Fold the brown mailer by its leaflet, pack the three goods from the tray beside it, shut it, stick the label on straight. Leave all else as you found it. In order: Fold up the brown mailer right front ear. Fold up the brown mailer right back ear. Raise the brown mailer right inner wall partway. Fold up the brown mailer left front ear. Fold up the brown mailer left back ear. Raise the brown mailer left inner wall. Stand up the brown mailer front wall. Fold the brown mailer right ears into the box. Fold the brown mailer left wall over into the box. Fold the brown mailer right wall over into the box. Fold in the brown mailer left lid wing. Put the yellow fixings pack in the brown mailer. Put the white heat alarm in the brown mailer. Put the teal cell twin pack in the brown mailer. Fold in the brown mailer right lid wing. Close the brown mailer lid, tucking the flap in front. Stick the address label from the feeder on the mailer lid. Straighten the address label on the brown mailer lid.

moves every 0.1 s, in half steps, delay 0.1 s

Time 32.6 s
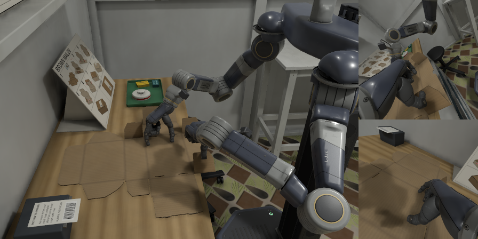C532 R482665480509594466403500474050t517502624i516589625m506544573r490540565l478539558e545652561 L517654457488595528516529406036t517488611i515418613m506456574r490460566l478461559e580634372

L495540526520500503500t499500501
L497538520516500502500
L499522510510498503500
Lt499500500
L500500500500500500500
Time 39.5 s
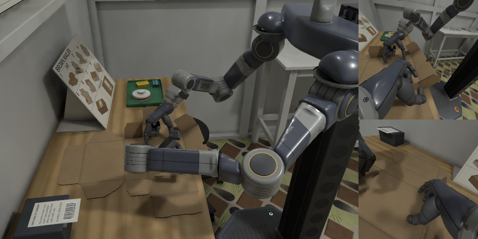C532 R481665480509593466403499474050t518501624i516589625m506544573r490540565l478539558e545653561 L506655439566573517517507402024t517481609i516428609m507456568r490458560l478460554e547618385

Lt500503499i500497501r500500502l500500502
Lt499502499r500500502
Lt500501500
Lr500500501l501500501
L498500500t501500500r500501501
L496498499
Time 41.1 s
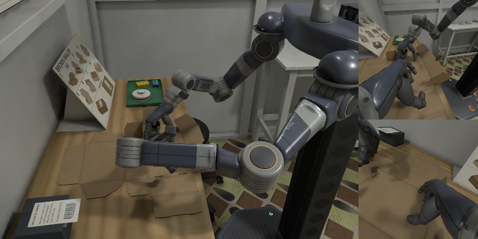C532 R481665480509593466403499474050t519501624i516589625m506544573r490540565l478539558e545653561 L495649434551583521523511403036t515488612i515419613m507456574r490460566l479461560e546613383

L490498483502486531500
L490496483502486531500
L488496480500486530500
L488498482500484530500
L488496482502484531500
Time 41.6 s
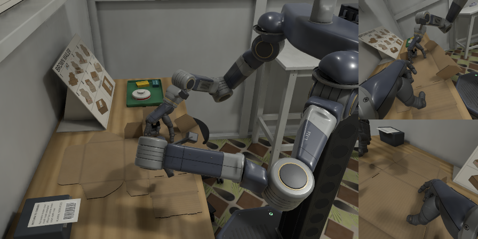C532 R481665480509593466403499474050t519501624i516589625m506544573r490540565l478539558e545653561 L492648430524593527531519407036t515488612i515419613m507456574r490460566l479461560e559616373

L490496483502486531500e547520480
L490500483502488531500e547522484
L488502484502486531500
L472506484501488524500
L452514484500492516500
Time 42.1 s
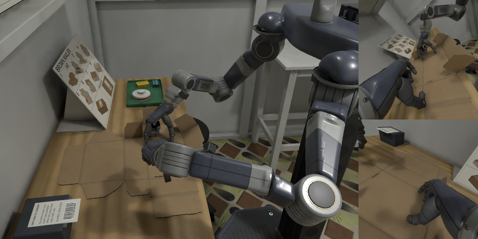C532 R481665480509593466403499474050t519501624i516589625m506544573r490540565l478539558e545653561 L487648424488595529537531412036t515488612i515419613m507456574r490460566l479461560e572623369

L431528485501496508500
L419536487e439492530
L436548494499496506500e462502525
L464558497500490512500e500530518
L486556502501490510500e514538514
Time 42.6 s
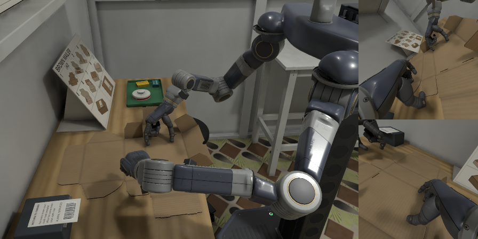C532 R481665480509593466403499474050t519501624i516588625m506544573r490540565l478539558e545653561 L470656420478593528538535414036t515488612i515419613m507456574r490460566l479461560e563625375

L495542505e511526510
L498524514500498502500e503514506
L497510524e499506506
L495494520
L499482510500502500500
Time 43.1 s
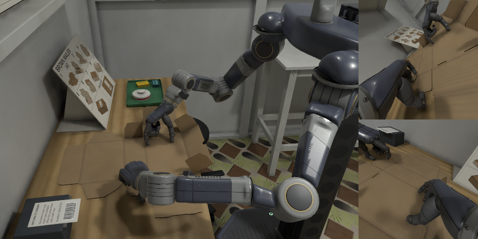C532 R481665480509594466403499474050t518501624i516589625m506544573r490540565l478539558e545653561 L467665423472592528540537416037t515489612i515419613m507456574r490460566l479461560e564631377

L498472514498508498500
R506536499 L499464520495514495500t501497499
L498462528493518493500
L498466534493518493500t501496498
L499472540493518493500t501496498
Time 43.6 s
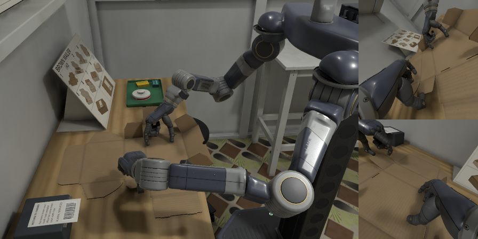C532 R481665480509594466403499474050t518501624i516589625m506544573r490540565l478539558e545652561 L467657425477594526534532412038t515491613i515419613m507456574r490460566l479461560e559625377

L498478546493520493500t501496498
L498486548493520493500t501496499e457468523
L497494550495518493500t501498500e463472523
L495500550497512494500
L495506552501508496500t502501502
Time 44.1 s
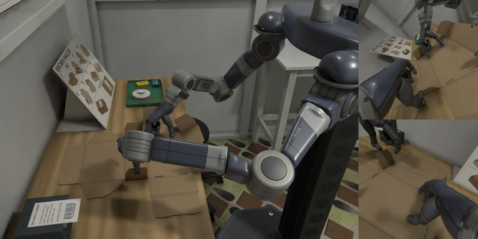C532 R481665480509593466403500474050t519502624i516589625m506544573r490540565l478539558e545653561 L467650436487597522519524405033t514485609i515419613m507456574r490460566l479461560e548616382

L493514550504504499500t502502503
L494520546510502501500t503503503
L495530538516500502500t502505503
L496538532520500503500t502506502
L494540527522500503500t501504501
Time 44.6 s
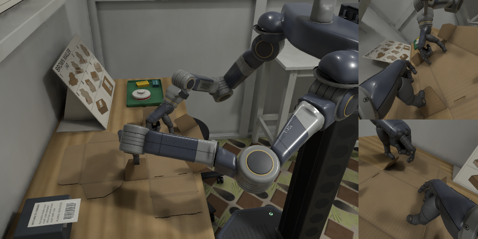C532 R481665480509593465403499474050t519502624i517589625m506544573r490540565l478539558e545653561 L465654449488595528515529406034t516487612i515419613m507456574r490460566l479461560e545619388

L495544524520500503500
L498532512512500502500
L499512504t499500500
Lt499499499
hold
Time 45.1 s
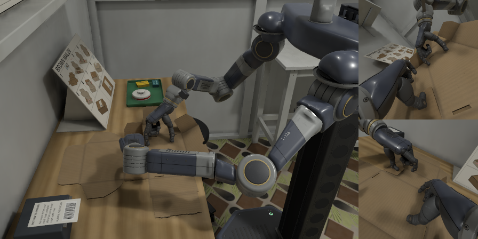C532 R481665480509593466403499474050t519502624i517589625m506544573r490540565l478539558e545653561 L465661454486590540515542411038t516490613i515419613m507456574r490460566l479461560e546627393

L500500500
L502476488490500499500t499499500e498474482
L504446472478500497500e492448469
L506438456476500497500e494442467
L507446444476500495500
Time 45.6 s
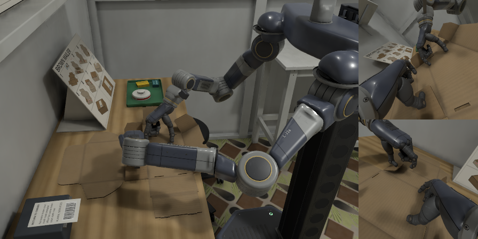C532 R481665480509593465403499474050t519502624i517589625m506544573r490540565l478539558e545653561 L465656451487594533515534407036t515488612i515419613m507456574r490460566l479461560e545622389

L509460435480500495500
L511472431484500498500
L524488425492496499500
L540502423502492500500e555510449
L553510422508488501500e574524445
